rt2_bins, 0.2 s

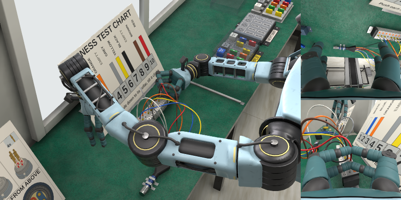R 551 -110 88, 30 96 1, 96 -30 1, 0, tips 19 -5 110, 19 7 110, -19 5 108, -19 -5 109. L 561 182 172, -31 -14 -94, 21 -97 8, 112, tips 19 66 131, 19 -66 131, -19 -66 131, -19 66 131. Base. Camera 16 854 1121, 36 -61 -70, -85 -52 1

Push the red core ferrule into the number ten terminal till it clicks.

0 127 128 126 128 127 128 255 128 128 128 128 128 128 128 128 128 128 128 128 128 128 128 128 128 128 0 128 128 128 128 128 128 128 128 128 128 128 128 128 128 128
